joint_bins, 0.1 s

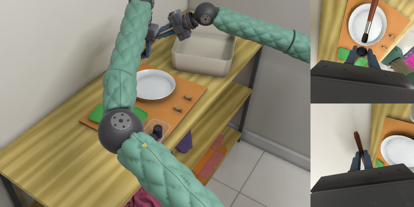R joints 91 45 -74 86 89 -45 95, 1014 -191 210, 65 58 -50, -43 -26 -86, 11. L joints 104 10 -84 58 97 -103 -12, 947 -54 216, 1 0 -100, -88 -47 -1, 32. Torso joints 445. Camera 72 632 972, 56 -48 -67, -65 -76 0

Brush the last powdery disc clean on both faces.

121 128 132 127 136 132 129 1 128 128 128 128 128 128 128 60 128
